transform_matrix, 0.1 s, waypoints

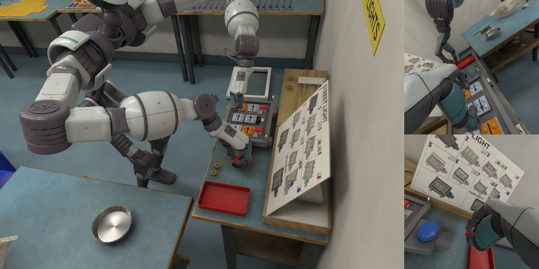R 751 -263 932, 0 -1 -100, 99 -11 0, 8, tips 22 44 153, 34 72 155, 8 73 154. L 665 15 934, 0 0 -100, -14 99 0, 30, tips 24 -23 133, 24 -93 135, 8 -54 93. Base. Camera 995 -906 1769, -35 61 -71, 91 39 -12
right matrix: 0.114 0.993 -0.003 0.751 0.993 -0.114 -0.007 -0.263 -0.007 -0.002 -1.000 0.932; gripper: 0.008; thumb: 0.022 0.044 0.153; index: 0.034 0.072 0.155; middle: 0.008 0.073 0.154
left matrix: -0.990 -0.140 0.003 0.665 -0.140 0.990 -0.004 0.015 -0.003 -0.004 -1.000 0.934; gripper: 0.030; thumb: 0.024 -0.023 0.133; index: 0.024 -0.093 0.135; middle: 0.008 -0.054 0.093
base: 0.000 0.000 0.000

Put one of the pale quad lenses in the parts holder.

right matrix: -0.042 0.999 -0.006 0.751 0.999 0.042 0.003 -0.265 0.003 -0.006 -1.000 0.877; gripper: 0.000; thumb: 0.026 0.070 0.143; index: 0.031 0.058 0.150; middle: 0.008 0.061 0.149
left matrix: -0.990 -0.141 0.007 0.666 -0.141 0.990 -0.011 0.012 -0.005 -0.012 -1.000 0.882
